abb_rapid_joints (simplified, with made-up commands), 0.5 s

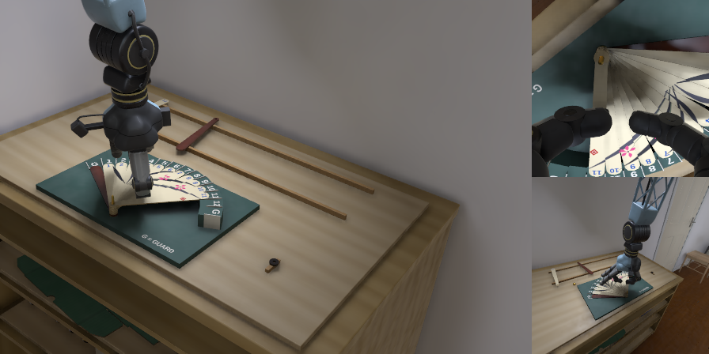R joints 10 38 4 128 -6 9 -57, 574 -56 852, 9 1 -100, 56 82 6, 15, tips 0 -20 158, 30 113 167, 0 18 160, -30 115 165. Torso joints 559. Camera -65 -796 1472, 69 49 -52, 61 -79 7
MoveAbsJ [10.4,38.2,3.9,128.2,-6.1,8.7,-56.9], v10, fine, tool0;
g_MoveTo 15.2;
Set_thumb [0.0,-20.2,157.7];
Set_index [30.3,112.5,166.6];
Set_middle [0.0,18.3,159.7];
Set_ring [-30.3,115.2,165.0];
Set_torso [558.8];

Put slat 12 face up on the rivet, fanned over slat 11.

MoveAbsJ [1.5,41.0,5.4,116.9,-5.3,19.0,-60.0], v300, fine, tool0;
g_MoveTo 15.7;
Set_thumb [0.0,-20.0,157.7];
Set_index [30.3,123.5,157.6];
Set_middle [0.0,18.2,159.4];
Set_ring [-30.3,122.6,159.2];
